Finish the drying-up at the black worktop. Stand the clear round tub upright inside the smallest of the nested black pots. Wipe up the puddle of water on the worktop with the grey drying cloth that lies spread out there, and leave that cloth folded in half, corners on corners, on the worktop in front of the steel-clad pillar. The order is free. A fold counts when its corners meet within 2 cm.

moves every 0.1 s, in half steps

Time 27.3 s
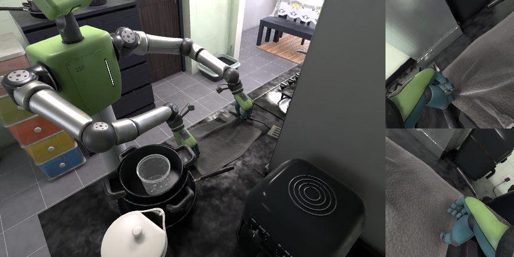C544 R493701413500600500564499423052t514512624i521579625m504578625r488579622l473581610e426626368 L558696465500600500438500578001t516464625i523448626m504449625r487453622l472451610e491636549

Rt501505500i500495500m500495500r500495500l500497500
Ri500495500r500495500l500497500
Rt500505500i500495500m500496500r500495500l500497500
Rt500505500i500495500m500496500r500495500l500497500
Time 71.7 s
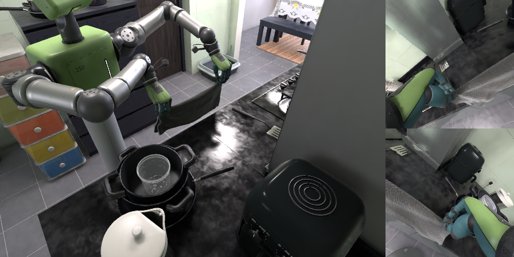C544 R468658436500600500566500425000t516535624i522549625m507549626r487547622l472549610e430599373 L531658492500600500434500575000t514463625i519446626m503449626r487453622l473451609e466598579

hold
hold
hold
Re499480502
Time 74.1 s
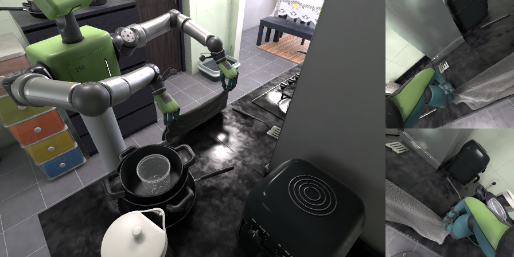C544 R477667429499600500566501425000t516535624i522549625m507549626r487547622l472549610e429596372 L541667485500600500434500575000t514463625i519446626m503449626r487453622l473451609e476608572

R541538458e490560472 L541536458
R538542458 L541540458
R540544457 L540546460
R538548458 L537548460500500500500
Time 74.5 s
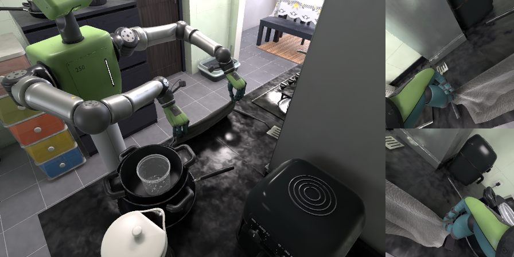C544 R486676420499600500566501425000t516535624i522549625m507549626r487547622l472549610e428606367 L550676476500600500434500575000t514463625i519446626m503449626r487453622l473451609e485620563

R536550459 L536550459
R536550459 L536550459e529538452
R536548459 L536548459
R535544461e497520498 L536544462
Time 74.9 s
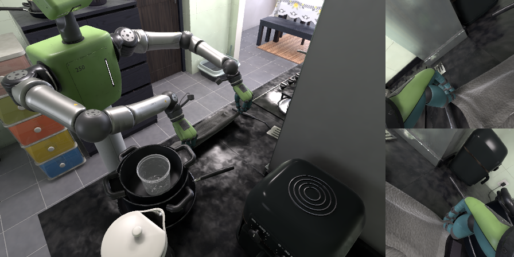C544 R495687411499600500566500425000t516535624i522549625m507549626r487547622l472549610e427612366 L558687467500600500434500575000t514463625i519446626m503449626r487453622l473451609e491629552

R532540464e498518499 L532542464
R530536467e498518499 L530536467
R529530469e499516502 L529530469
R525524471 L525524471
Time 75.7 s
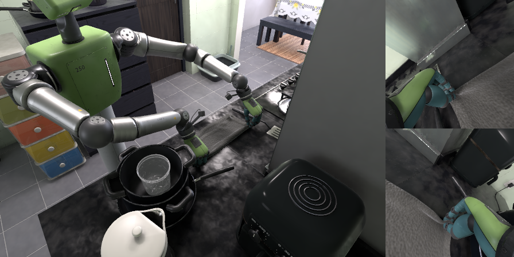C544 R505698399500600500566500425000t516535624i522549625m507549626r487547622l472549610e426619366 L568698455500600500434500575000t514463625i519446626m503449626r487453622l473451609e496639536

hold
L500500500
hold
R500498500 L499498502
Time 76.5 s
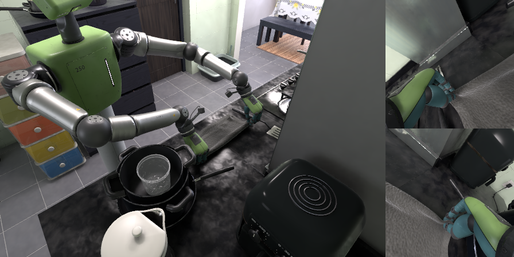C544 R504693400500600500566500425000t516535624i522549625m507549626r487547622l472549610e426616365 L568692456500600500434500575000t514463625i519446626m503449626r487453622l473451609e497636538

R488422514e497448493 L488422514
R481418524e497450493 L481418524
R474420531e497454498 L474420533
R468420539e497454501 L470420540
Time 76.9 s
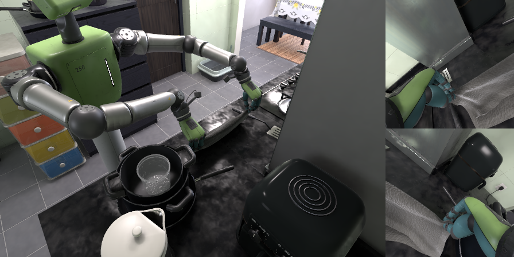C544 R501675405500600500566500425000t516535624i522549625m507549626r487547622l472549610e425605364 L564675461501600500434500575000t514463625i519447626m503449626r487453622l473451609e495629546

R460432548501500503500e499460504 L461432546502500504500
R454444556504500505500e502468508 L454444553504500505500
R448456561505500506500e505476511 L448454561504500505500
R444464563505500506500e507482515 L445464566505500506500
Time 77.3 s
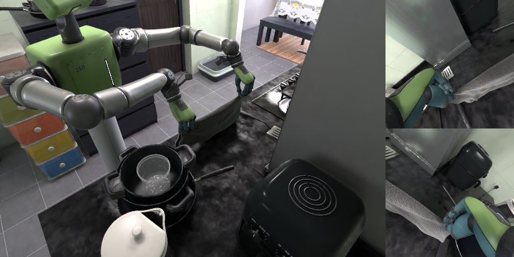C544 R491662417498600503566503425000t516535624i522549625m507549626r487547622l472549610e426597365 L554662472498600502434497575000t514463625i519447626m503449626r487453622l473451609e489620558

R443474565507500507500e509488516 L443474568507500507500
R446484565507500507500e512494518 L444484563509500508500
R447492563509498508500e512502521 L445492562509500508500
R446498560509498508500e514506519 L447500563509500508500
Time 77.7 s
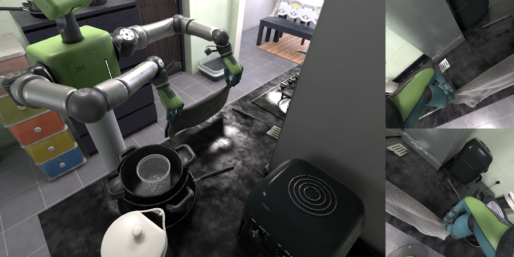C544 R478658431493599508566511426000t516535624i522549625m507549626r487547622l472549610e428596369 L541658487493599508434490574000t514463625i519447626m503449626r487453622l473451609e479611570

R450508555509500508500e514512522 L451508556509500508500
R460518548507500507500 L458518546507500507500
R472534534 L471534536
R481548521 L481546524
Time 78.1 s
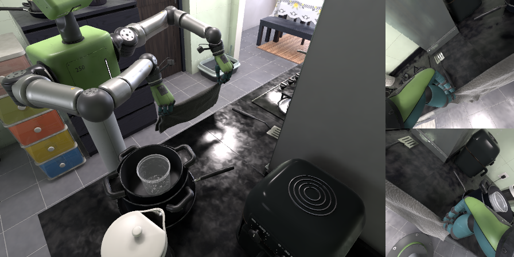C544 R469662441489599513565517426000t516535624i522549625m507549626r487547622l472549610e431599373 L532662498489599513434483574000t514463625i519447626m503449626r487453622l473451609e470603576

R492554509e507546505 L494552508
R502552497e502560497 L503548495500502500500
R514540483497502498500e497558491 L515534481497502498500
R524526473495502494500e494546488 L525520471495500494500
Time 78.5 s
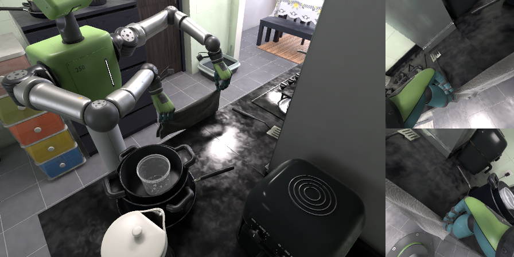C544 R469672441489599512565516426000t516535624i522549625m507549626r487547622l472549610e431611374 L532672497489599512435484574000t514463625i519447626m503449626r487453622l473451609e471604576

R532514464493502493500e490530486 L536506462493500493500
R538506458493502493500e489528485 L541496455491502492500
R540502457493502493500e490518483 L543492452493502493500
R537500457492502494500 L543492452495502494500
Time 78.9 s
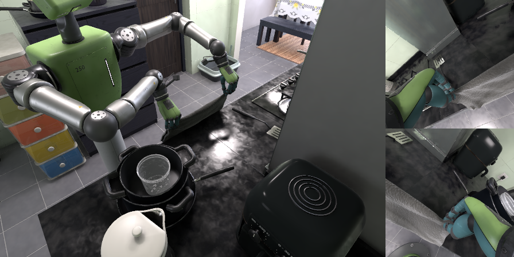C544 R477674432495600507565508424000t516535624i522549625m507549626r487547622l472549610e429617370 L541672487495600506435492576000t514463625i519447626m503449626r487453622l473451609e478611571

R536500459493502495500 L543492452493504495500
R536498459495504494500e495478489 L542492454493504495500
R533498462495504494500e497476491 L539492454495502494500
R531500466495504497500e497486493 L537492457496502495500
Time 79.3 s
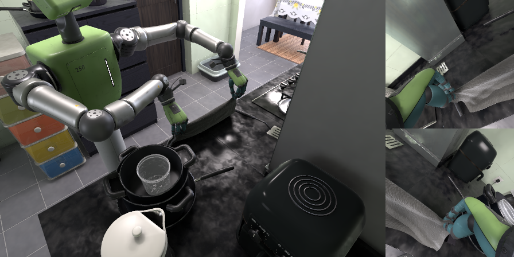C544 R485674423499600502563502422000t516535624i522549625m507549626r487547622l472549610e428613368 L550670477499600502437498577000t514463625i519447626m503449626r487453622l473451609e485618563

R524500473497502498500 L527496468497502498500
R514500483 L516498480497502498500
R506500492498500499500 L508498491
hold
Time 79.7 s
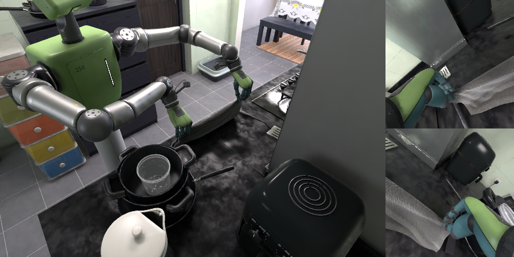C544 R489674419500600500562500422000t515535624i522549625m507549626r487547622l472549610e428612367 L555669472500600500438500578000t514463625i519446626m503449626r487453622l473451609e489622558

hold
hold
hold
hold
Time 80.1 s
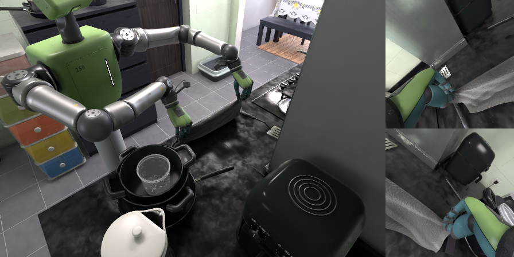C544 R489674419500600500562500422000t515535624i522549625m507549626r487547622l472549610e428612367 L555669472500600500438500578000t514463625i519446626m503449626r487453622l473451609e489622558

R502500501500498500500 L498498506500498500500
R504500505500496500500 L495498514500496500500
R507500507500494500500 L495498521500494500500
R507500507500492500500 L493500524500492500500
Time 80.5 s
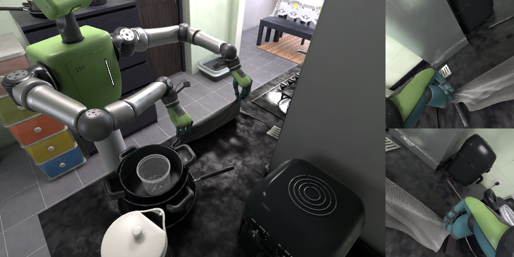C544 R490674420500600500564500424000t516535624i522549625m507549626r487547622l472549610e428612368 L554669474500600500436500577000t514463625i519447626m503449626r487453622l473451609e487620560

R507502505500492500500 L494500523500492500500
R507502505 L495500518
R503500502500498500500 L497500508500498500500
L499500502
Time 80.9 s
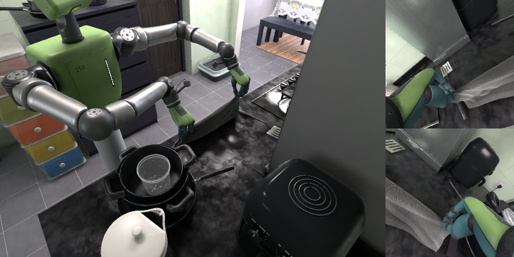C544 R491675421500600500567500426000t516535624i522549625m507549626r487547622l472549610e428612368 L553669478500600500433500574000t514463625i519447626m503449626r487453622l473451609e485618563

hold
hold
hold
hold
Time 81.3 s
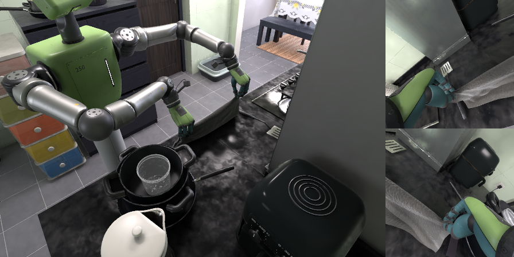C544 R491675421500600500567500426000t516535624i522549625m507549626r487547622l472549610e428612368 L553669478500600500433500574000t514463625i519447626m503449626r487453622l473451609e485618563

hold
hold
L500496500
L499492502
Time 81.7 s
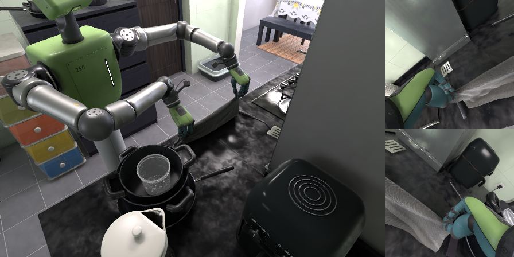C544 R491675421500600500567500426000t516535624i522549625m507549626r487547622l472549610e428612368 L553669478500600500433500574000t514463625i519447626m503449626r487453622l473451609e485618563

R498498499500498500500 L496488502500498500500
L494486501
R498498499 L497488501
L498492499
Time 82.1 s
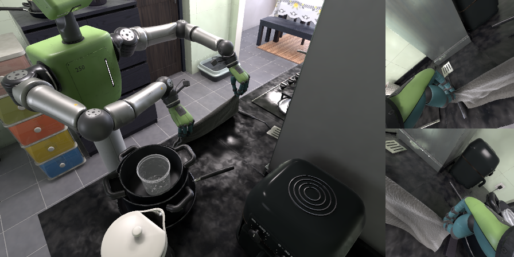C544 R491674421500600500568500427000t516535624i522549625m507549626r487547622l472549610e428612368 L552666478500600500432500573000t514463625i519447626m503449626r487453622l473451609e484617564

R499502497 L498502499
R499506497500498500500 L498510499500498500500
R502512494 L499520497
R504516491 L502528494
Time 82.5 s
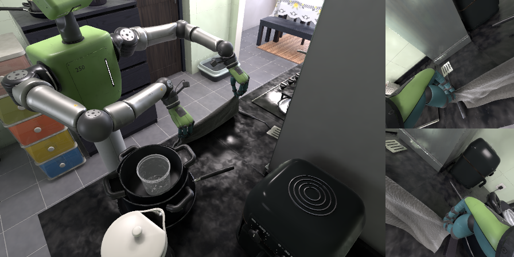C544 R491676420500600500569500427000t516535624i522549625m507549626r487547622l472549610e427613367 L552668478500600500431500573000t514463625i519447626m503449626r487453622l473451609e485618564

R507520486 L509534487
R511524481 L514536480
R514528476500502500500 L518540474
R515532474e496510495 L519540472500502500500e520522470
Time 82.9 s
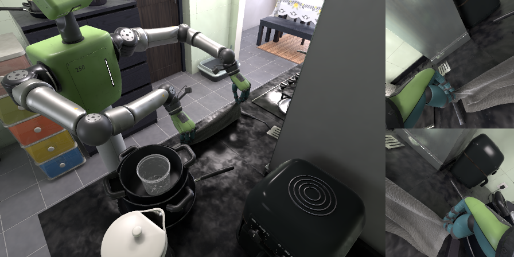C544 R493681416500600500568500427000t516535624i522549625m507549626r487547622l472549610e426616366 L554676474500600500431500573000t514463625i519447626m503449626r487453622l473451609e487622559

R518534474 L523542470
R519534472501502498500 L524542468
R520536470 L523546467500502500500
R520536470 L523546470
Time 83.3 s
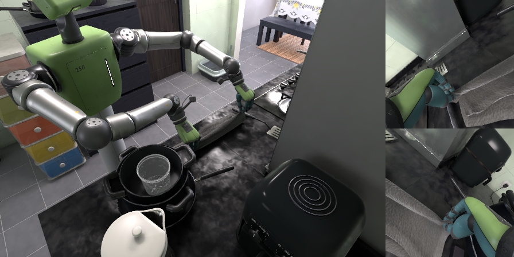C544 R497689410500600500567500426000t516535624i522549625m507549626r487547622l472549610e425619365 L560686467500600500433500574000t514463625i519447626m503449626r487453622l473451609e492628551

R519532472 L521542473
R517532475 L517540475
R515528479 L514536480
R515524481e501506503 L512534486
